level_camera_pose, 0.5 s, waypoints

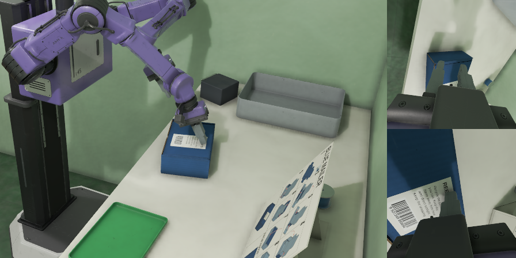R 85 824 1339, 43 90 -5, 90 -43 -10, 0. L -22 749 1522, 53 85 -6, 84 -53 -10, 28. Base. Camera 1670, 3 51 86, 100 -7 0
R521706585543590495590457490000 L495687631553585494584447490028 B500500500

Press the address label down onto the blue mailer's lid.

R519703585542591495590457489000 L495687630552585493584447490028
